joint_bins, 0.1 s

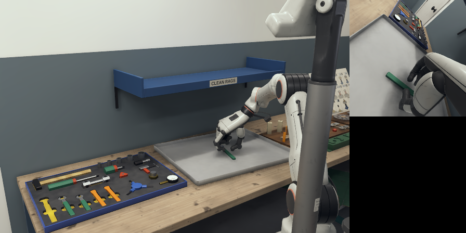R joints 24 31 81 15 90 -148, 660 -112 837, 15 1 -99, 16 99 4, 12, tips 24 43 155, 24 91 156, 9 61 105, -14 57 94, -31 55 85. Torso joints 344. Base. Camera -526 694 1436, 87 -39 -29, -41 -91 -1

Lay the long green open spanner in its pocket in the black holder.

128 129 129 129 127 127 22 128 128 128 128 128 128 128 128 128 128 128 128 128 128 128 128 128 128 128
